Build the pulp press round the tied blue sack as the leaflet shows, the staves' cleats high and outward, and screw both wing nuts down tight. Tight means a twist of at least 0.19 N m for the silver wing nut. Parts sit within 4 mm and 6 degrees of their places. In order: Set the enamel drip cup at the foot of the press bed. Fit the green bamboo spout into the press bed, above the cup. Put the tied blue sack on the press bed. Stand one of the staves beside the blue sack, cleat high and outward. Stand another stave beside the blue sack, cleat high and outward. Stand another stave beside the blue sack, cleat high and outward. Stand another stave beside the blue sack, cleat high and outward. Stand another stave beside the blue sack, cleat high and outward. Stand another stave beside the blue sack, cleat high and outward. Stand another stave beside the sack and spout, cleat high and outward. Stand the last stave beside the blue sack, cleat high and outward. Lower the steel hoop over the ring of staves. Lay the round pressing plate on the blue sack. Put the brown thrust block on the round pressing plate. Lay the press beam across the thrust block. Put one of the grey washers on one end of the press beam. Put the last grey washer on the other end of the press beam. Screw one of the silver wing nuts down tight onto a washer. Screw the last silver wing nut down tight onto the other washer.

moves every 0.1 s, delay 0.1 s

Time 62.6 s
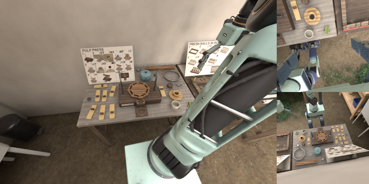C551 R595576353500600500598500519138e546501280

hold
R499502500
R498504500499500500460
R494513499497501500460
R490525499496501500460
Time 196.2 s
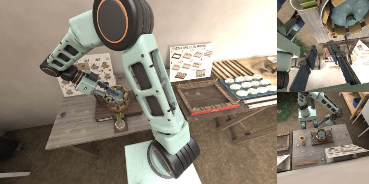C551 R473607330570572500486514598044e498515305

R551513492503513508500
R554520494503515510500
R552524497502515512500
R551527503503515513500
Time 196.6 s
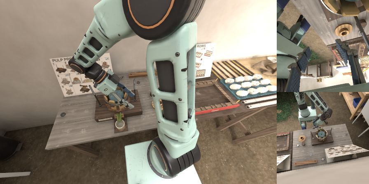C551 R494611326560580491502509600072e513505295

R548527509503515514500
R546527515504515515500
R545528520506515516500
R542527526508515516500
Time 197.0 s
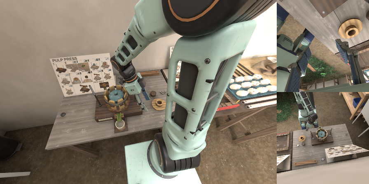C551 R515624330538591483523508597072e524501287

R540526531509516516500
R536526534510515514500
R532527534511514512500
R525527529510511509500e523509521
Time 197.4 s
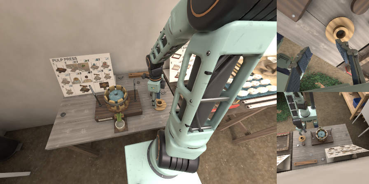C551 R533635342512599488544505590072e532502291

R518525522509508507500e520509519
R509519514506505504500e512507514
R503512507
R500505503501500500500
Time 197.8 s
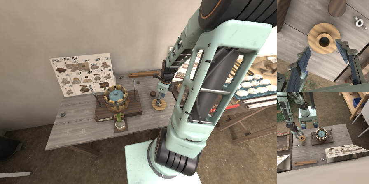C551 R541645351501600498555501583072e540506299

hold
hold
R499503500501500500500
R499507500
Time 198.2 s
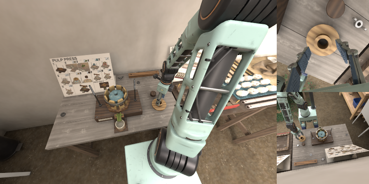C551 R541647353500600500556500583072e541506300

R499512500
R499516501
R500517500
R500515500
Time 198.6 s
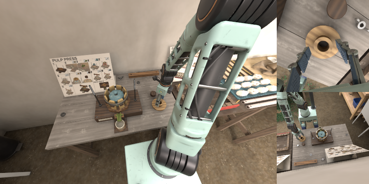C551 R541652353500600500556500583072e541508304

R500510500
R500506500
hold
hold
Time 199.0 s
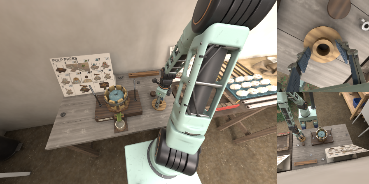C551 R541657353500600500556500583072e542511308

R500500500500500500473
hold
hold
hold
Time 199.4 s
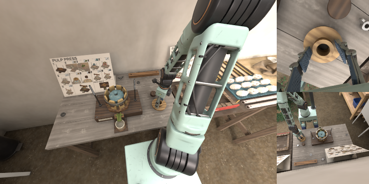C551 R541657353500600500556500583062e542511308

hold
hold
hold
R500500500500500500490
hold
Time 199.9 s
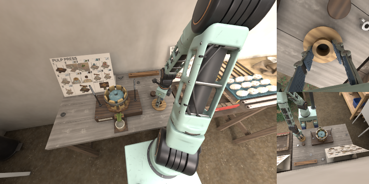C551 R541657353500600501556500583052e542511308

hold
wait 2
R500496500
R500492500
R500485501
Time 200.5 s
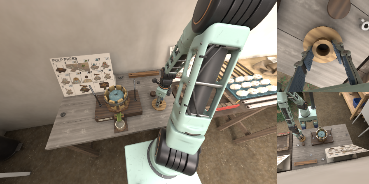C551 R541656353500600501556500583052e542510308

R498478502
R493469507499502500500
R487464513498503500500
R478463521497502501500
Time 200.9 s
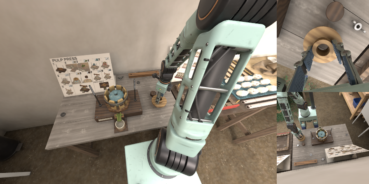C551 R540647354500600501557500582052e540507301

R470464527497502501500
R463466531498501501500
R457469531499500501500
R454470529500499502500
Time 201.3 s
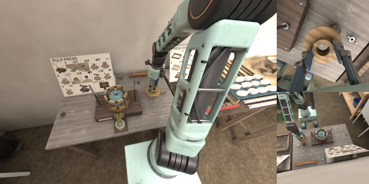C551 R525629367499600496559503581052e536506299

R452470526501498502500
R451471519501497502500
R448470513502496502500
R446471503502496501500
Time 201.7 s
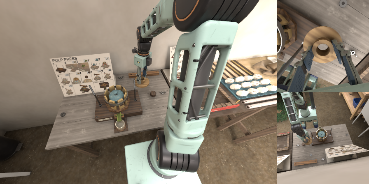C551 R507618376497600497557504582052e531507303

R448473493
R451478481502499500500
R454482470
R458487460501500499500
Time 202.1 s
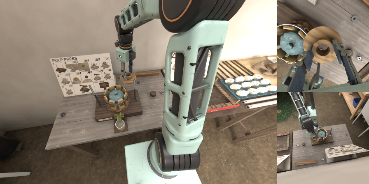C551 R484607373497600499554502584052e524506300

R465493457500501499500
R472502460500502499500
R480509467
R488514478499501499500
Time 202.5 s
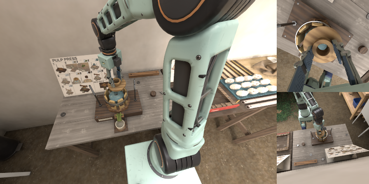C551 R467604354499600501555499583052e521502291

R493515487
R497512495
R499508498
hold
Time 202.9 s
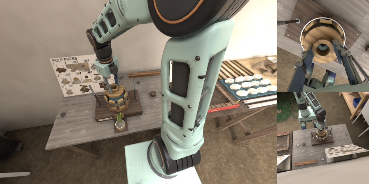C551 R465610349500600500556500583052e519503290

hold
hold
R500501501
R500502501
R500503501
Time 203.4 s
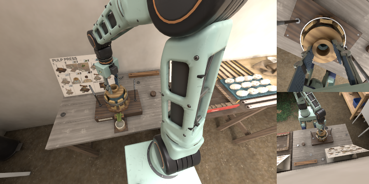C551 R465611349500600500556500583052e519503291

R500503500
R500505500501500500500
R500506500
R500508500
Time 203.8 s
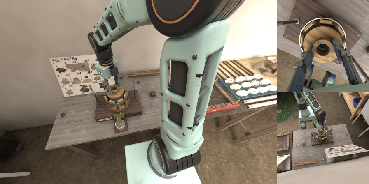C551 R465613349500600501556499583052e519503291

R500510500
R500512500
R500511500
R500508500
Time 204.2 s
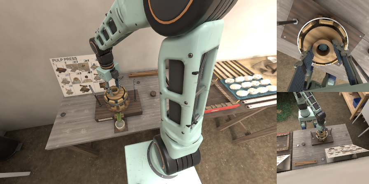C551 R465617349500600501556499583052e518504293

R500504500
hold
hold
R500501500500500500515
R500501500500500500514
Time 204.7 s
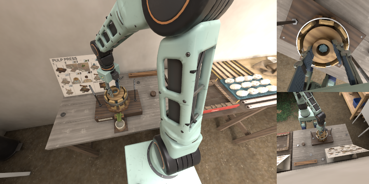C551 R465619349500600501556499583052e517504294

hold
hold
R500499500
R500496500
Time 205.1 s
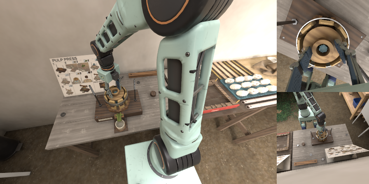C551 R465619349500600501556499583066e517504294

R501492500
R503485502499500500500
R507480506498500500500
R516479514496499498500
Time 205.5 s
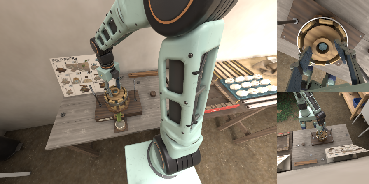C551 R465616349500600500556500583066e518503293

R525481522494498497500
R534490532492497495500
R540502537492497493500
R541517538494497492500
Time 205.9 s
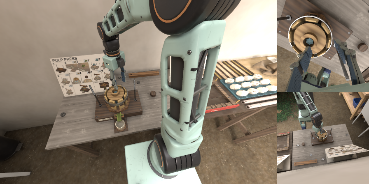C551 R475608359504600493553504584066e520505298

R541527535497496492500
R542535528500497493500
R545540521502499494500
R549540513503501496500
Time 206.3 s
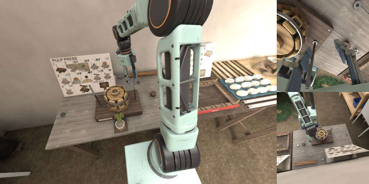C551 R493618373515598487550504586066e521513312

R551537507503502498500e518505509
R553535502502503500500e521504508
R550533501501503500500
R542531500501503500500
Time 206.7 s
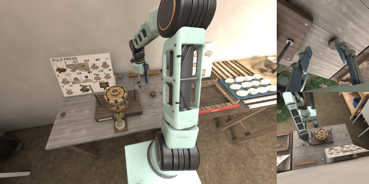C551 R512633377519598489552500585066e527516318

R533527499
R521519498500501500500
R510512499500501500500
R504506500
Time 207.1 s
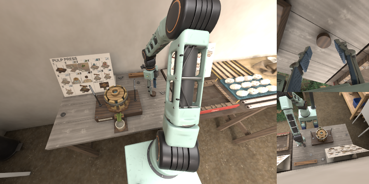C551 R529646377518598488555500584066e533519322

hold
hold
hold
R499503500
R499506500
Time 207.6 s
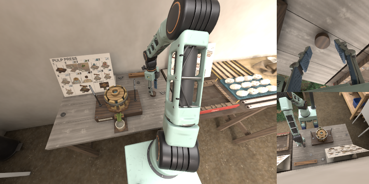C551 R531648377517598488556500583066e533520322

R500511500
R500515500501501501500
R500516499
R501515499500500500500
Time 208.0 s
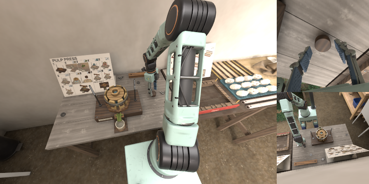C551 R531652377517598489556500583066e533521324

R500510500
R500506501
hold
hold
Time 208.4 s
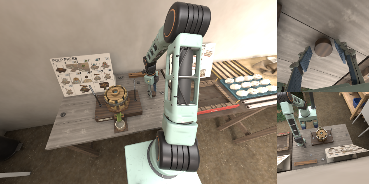C551 R531657377517598488556500583066e533524327

R500500500500500500473
hold
hold
hold
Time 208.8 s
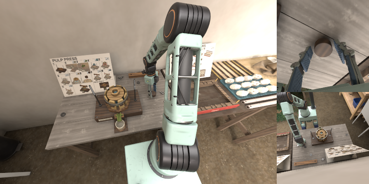C551 R531657377517598488556500583058e533524327

hold
hold
hold
R500499500500500500490
hold
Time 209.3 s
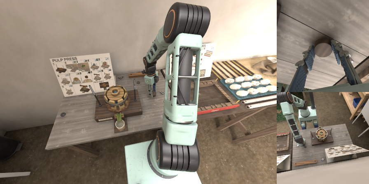C551 R531657377517598488556500583046e533524327

hold
hold
hold
hold
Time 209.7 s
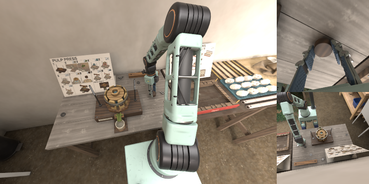C551 R531657377517598488556500583046e533524327

hold
R500497500
R500493500
R498486500
R496480499
R489472498499500500500
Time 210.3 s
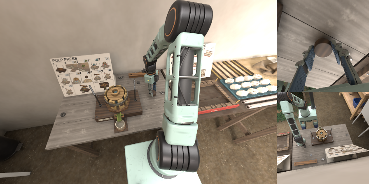C551 R530654377517598489556500583046e533522325

R481468497
R472464498498499500500
R464462497497499501500
R459461498497500501500
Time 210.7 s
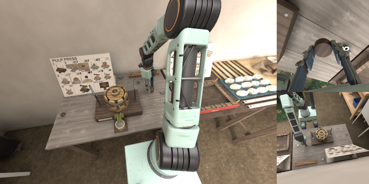C551 R523640376517598488555501583046e530517319

R457461500497500501500
R458461499498500502500
R458462496
R458463490
